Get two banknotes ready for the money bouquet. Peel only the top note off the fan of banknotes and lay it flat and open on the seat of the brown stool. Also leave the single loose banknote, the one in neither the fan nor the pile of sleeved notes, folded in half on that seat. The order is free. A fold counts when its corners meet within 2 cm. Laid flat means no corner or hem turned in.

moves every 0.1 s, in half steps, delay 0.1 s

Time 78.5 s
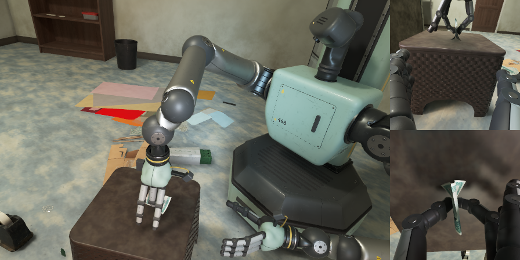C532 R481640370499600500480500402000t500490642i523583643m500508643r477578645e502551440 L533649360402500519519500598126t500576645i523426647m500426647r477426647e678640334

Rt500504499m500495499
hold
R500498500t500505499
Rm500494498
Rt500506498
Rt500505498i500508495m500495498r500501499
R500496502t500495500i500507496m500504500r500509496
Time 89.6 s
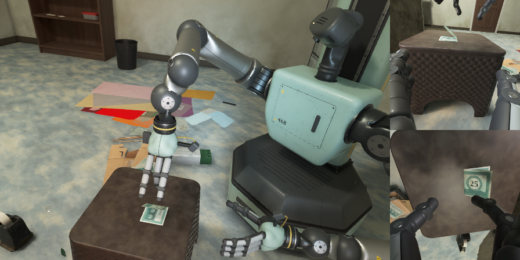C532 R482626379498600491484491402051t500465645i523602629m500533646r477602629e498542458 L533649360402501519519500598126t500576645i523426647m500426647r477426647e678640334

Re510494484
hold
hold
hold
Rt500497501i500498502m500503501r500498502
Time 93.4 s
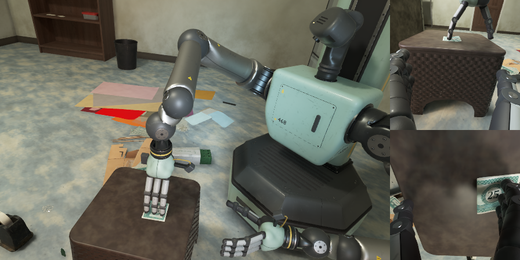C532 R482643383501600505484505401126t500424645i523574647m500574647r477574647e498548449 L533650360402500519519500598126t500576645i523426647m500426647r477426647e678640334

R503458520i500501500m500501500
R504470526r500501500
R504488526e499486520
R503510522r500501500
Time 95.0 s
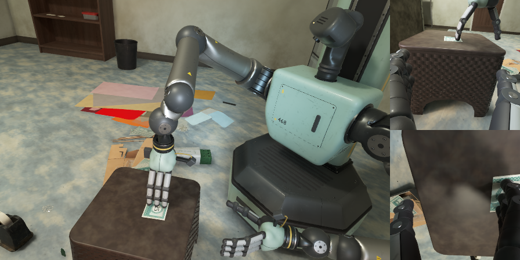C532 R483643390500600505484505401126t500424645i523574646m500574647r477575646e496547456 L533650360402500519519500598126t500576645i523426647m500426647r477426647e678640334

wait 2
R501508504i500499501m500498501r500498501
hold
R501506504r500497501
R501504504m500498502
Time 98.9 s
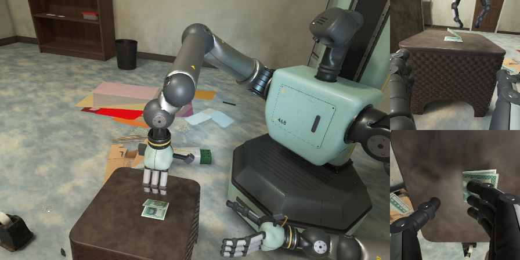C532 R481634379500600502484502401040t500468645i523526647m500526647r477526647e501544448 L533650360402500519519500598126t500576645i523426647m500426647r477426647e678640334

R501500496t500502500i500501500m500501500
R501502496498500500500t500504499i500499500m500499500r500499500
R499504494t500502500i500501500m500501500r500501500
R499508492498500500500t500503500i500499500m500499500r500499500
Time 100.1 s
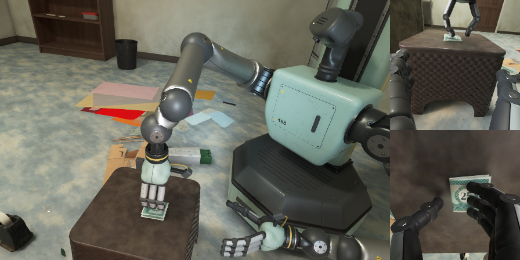C532 R480642373500600501485501401036t500473644i523526646m500526646r477526646e501551442 L533650360402500519519500598126t500576645i523426647m500426647r477426647e678640334

R500510498
hold
Rm500500501
Ri500501501r500502501
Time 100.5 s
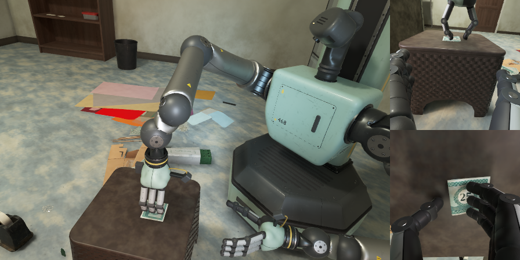C532 R480644372500600500484500401036t500473644i523525646m500526646r477525646e501552442 L533649360402500519519500598126t500576645i523426647m500426647r477426647e678640334

hold
Rt500501501i500500501m500499501r500500501
R500508500498500500500t500504500i500496500m500496500r500496500
R499512496496500501500i500495500m500495500
R499514494t500505500i500495500m500495500r500496500
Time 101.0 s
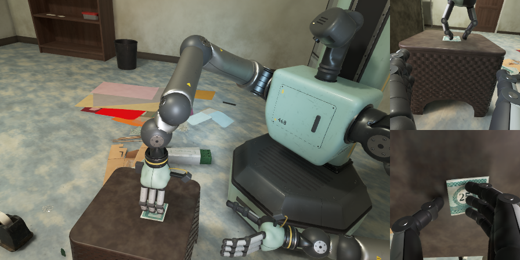C532 R480644372499600499484499401031t500474645i523522646m500523646r477522646e500552443 L533649360402500519519500598126t500576645i523426647m500426647r477426647e678640334

R499514490498500500500i500496500m500496500r500496500
R499514490m500497500
R499514492
R499514494
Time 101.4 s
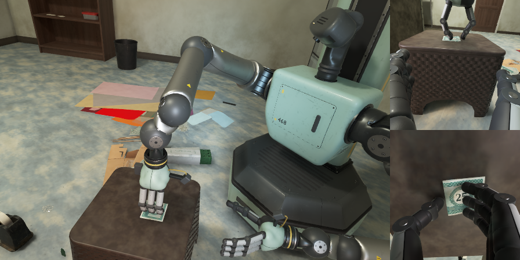C532 R479644370499600499484499401028t500474645i523518646m500519646r477518646e501553441 L533649360402500519519500598126t500576645i523426647m500426647r477426647e678640334

hold
R502514498
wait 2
R501514496t500501500i500497501m500497501r500497501
Rt500503499i500499500m500499500r500500501
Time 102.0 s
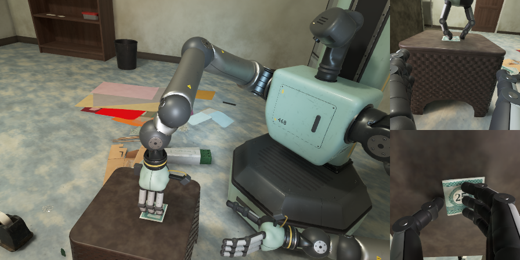C532 R479644370499600499484499401027t500473645i523518646m500518646r477518646e502553440 L533649360402500519519500598126t500576645i523426647m500426647r477426647e678640334

R501514496t500507498i500498499m500498499r500498499
R501514496t500513497i500497499m500497499r500497499
R501514494t500514497i500496499m500496499r500496499
hold
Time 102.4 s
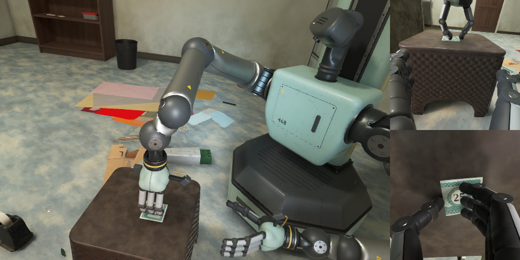C532 R479644369499600499484499401018t500478643i523514645m500514645r477514645e502553439 L533649360402500519519500598126t500576645i523426647m500426647r477426647e678640334

Rt500508498i500497500m500497500r500498500
Rt500506499i500497500m500497500r500498500
Rt500505499r500498500
R500510502t500505499r500498500
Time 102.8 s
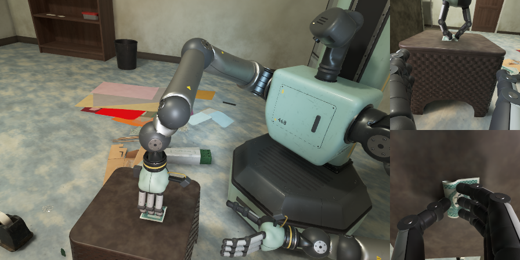C532 R479644368499600498484497401008t500485642i523510645m500511645r477511644e502553440 L533649360402500519519500598126t500576645i523426647m500426647r477426647e678640334

Rt500505499i500497500m500497500r500498500
Rr500498500
R501510504
R501506506502500500500t500501500i500503501m500503501r500503501
R501504506504500499500t500491502i500513502m500512502r500513502
R501500508504500499500t500484503i500519502m500518502r500518502
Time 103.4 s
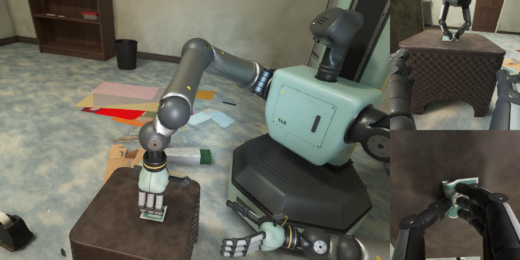C532 R479644368499600498484498401007t500486643i523510645m500511645r477511645e502553439 L533650360402500519519500598126t500576645i523426647m500426647r477426647e678640334

R503498508t500483502i500519501m500518501r500519501
R503494506t500489501i500516501m500515501r500516501
R501488504i500512500m500511500r500511500
R500476502i500504500m500504500r500503500e508484499
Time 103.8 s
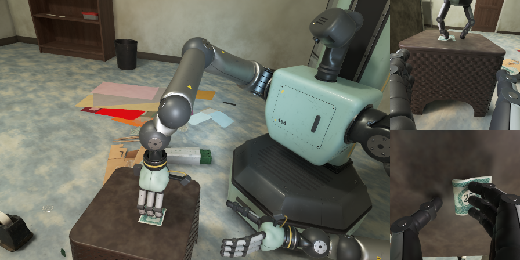C532 R479643369499600500484500401042t500470645i523530647m500530647r477530646e502553439 L533650360402500519519500598126t500576645i523426647m500426647r477426647e678640334

R501466504i500498500m500498500r500498500e510478501
R503458508e509476505
R502456512r500497500
R502458514
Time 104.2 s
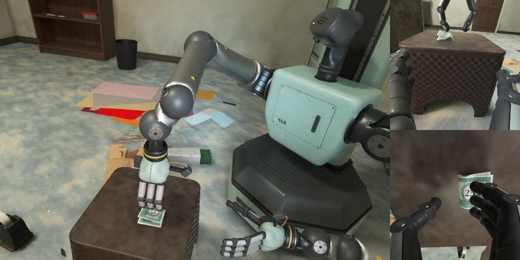C532 R479636370499600500484500401043t500469645i523530647m500530647r477530646e504548440 L533649360402500519519500598126t500576645i523426647m500426647r477426647e678640334

R502468514i500499500m500499500
R501480510
hold
hold
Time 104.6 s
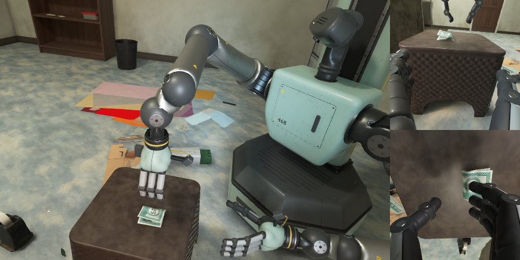C532 R480630373499600500484500401042t500469645i523529647m500529647r477529646e504544443 L533649360402500519519500598126t500576645i523426647m500426647r477426647e678640334

hold
hold
R500520498506500499500
R497540496510500499500
R499544496508500499500
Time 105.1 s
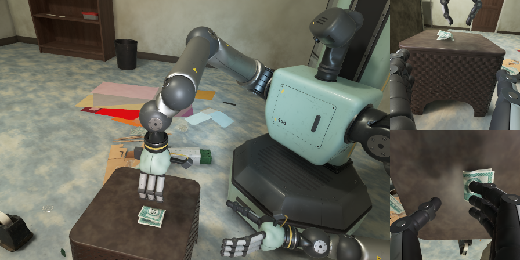C532 R480633372500600503484503401042t500469645i523529647m500529647r477529646e505545441 L533649360402500519519500598126t500576645i523426647m500426647r477426647e678640334

R498534498
R500526500
R502520502
R500518502
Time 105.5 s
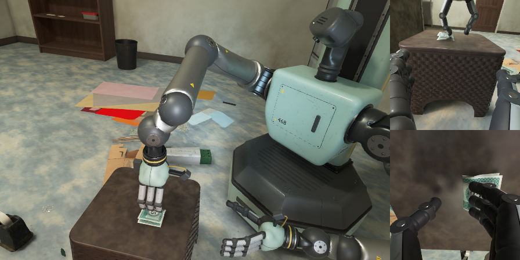C532 R479641372500600505484505401042t500469645i523529647m500529647r477529646e505550437 L533649360402500519519500598126t500576645i523426647m500426647r477426647e678640334

R500514500
R500512500
R500510502
hold
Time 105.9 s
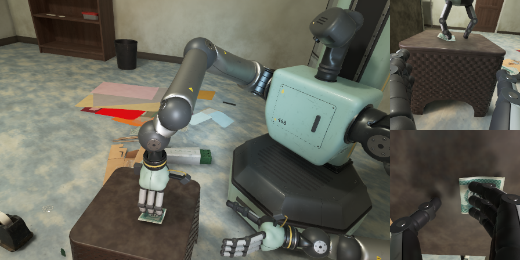C532 R479644372500600505484505401042t500469645i523529646m500529646r477529646e503552437 L533649360402500519519500598126t500576645i523426647m500426647r477426647e678640334

hold
hold
R500504502
R500496502m500501501r500501501
R501486504i500501501
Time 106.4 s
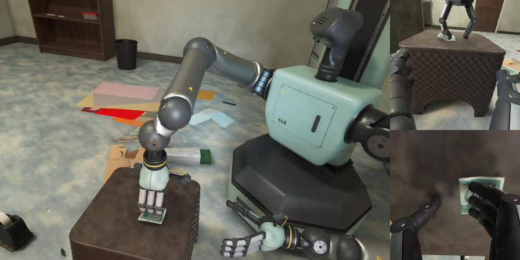C532 R479643372500600505484504401042t500469645i523528646m500528646r477529646e503552438 L533650360402500519519500598126t500576645i523426647m500426647r477426647e678640334

R501470504
R501456506e512474502
R502448514r500499500e512466510
R504448524e505466521
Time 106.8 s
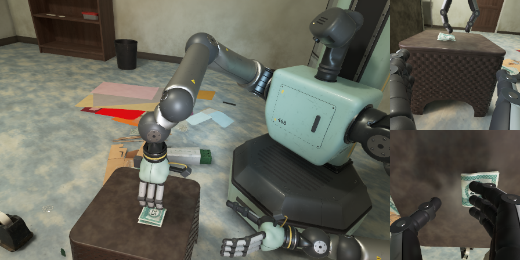C532 R480635373500600505484505401043t500469645i523530647m500530647r477530647e505547439 L533650360402500519519500598126t500576645i523426647m500426647r477426647e678640334

R505456532
R507468531
R505482521
hold
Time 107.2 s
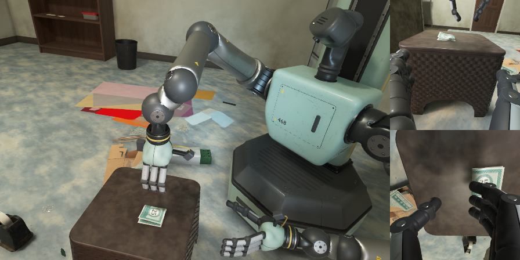C532 R481628379500600505484505401043t500469645i523530647m500530647r477529647e505542445 L533649360402500519519500598126t500576645i523426647m500426647r477426647e678640334

hold
hold
R499500520500488498500t500504500i500495500m500495500r500495500
R500500542498476498500t500505500i500494500m500494500r500494500
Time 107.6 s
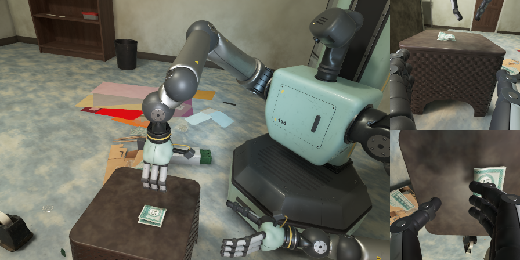C532 R481628380500600505485505401042t500469645i523529647m500529647r477529647e504542446 L533650360402500519519500598126t500576645i523426647m500426647r477426647e678640334

R500498555496470499500t500505500i500494500m500494500r500494500
R503498560498464498500t500505500i500495500m500495500r500495500
R501498563498462500500t500503499i500498499m500498499r500498499
R501498564498464500500t500507499i500496499m500496499r500496499e492482566
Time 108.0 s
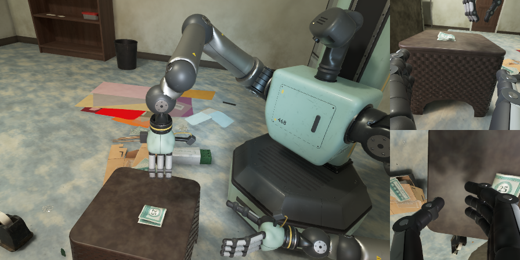C532 R481628391500600504510504401030t500475645i523523647m500523647r477522647e501539458 L533649360402500519519500598126t500576645i523426647m500426647r477426647e678640334

R501498564498464498500t500501500i500499500m500499500r500499500e494484566
R501500563498464498500t500504499i500497499m500497499r500497499e495488561
R499504561498464498500t500499500i500501500m500501500r500501500
R499506559498462498500i500501500
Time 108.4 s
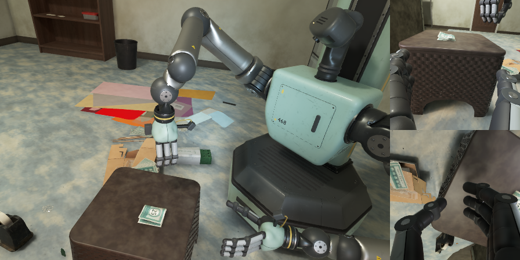C532 R481628405499600502537502407024t500478644i523520646m500520646r477520646e499535473 L533650360402500519519500598126t500576645i523426647m500426647r477426647e678640334

R500510555498462498500t500499501i500501501m500501501
R498516555498464500500e484522555
R496524555498464500500
R494534557500464498500
